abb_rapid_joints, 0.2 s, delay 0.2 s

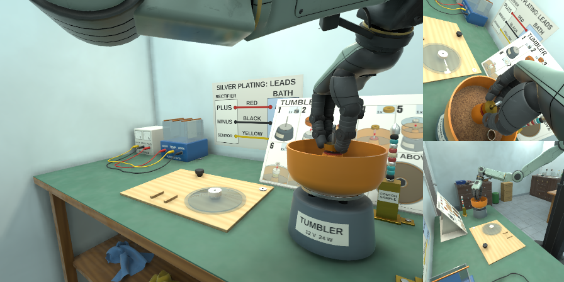R joints 23 48 56 36 -93 -71, 753 -147 191, 0 0 -100, 59 80 0, 22, tips 19 34 148, 31 75 150, 8 75 149, -14 49 76. Torso joints 756. Camera 334 -336 272, 59 79 -18, 79 -61 -4
MoveAbsJ [22.7,47.8,56.0,35.9,-93.0,-70.9], vmax, fine, tool0;
g_MoveTo 22.4;
Set_thumb [19.0,33.6,148.3];
Set_index [31.0,75.0,150.2];
Set_middle [7.9,75.2,149.3];
Set_ring [-13.6,48.7,75.7];
Set_torso [755.8];

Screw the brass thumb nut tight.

MoveAbsJ [20.9,37.8,75.1,25.7,-85.7,-41.3], vmax, fine, tool0;
g_MoveTo 7.2;
Set_thumb [20.3,44.6,145.9];
Set_index [30.0,67.8,148.2];
Set_middle [7.9,71.4,148.2];
Set_ring [-13.6,49.8,70.9];
